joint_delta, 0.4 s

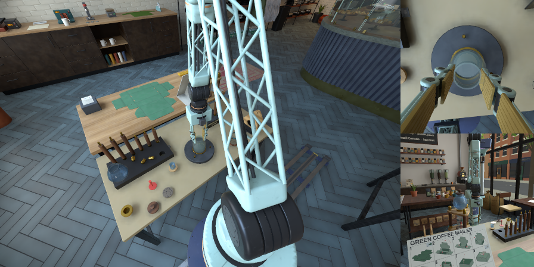R joints 21 38 136 -1 6 -5, 524 -194 864, 0 0 -100, -26 -97 0, 51. Torso joints 154. Base. Camera 42 163 1581, 53 -40 -75, -60 -80 0

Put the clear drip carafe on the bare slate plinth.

R500508500495491505490
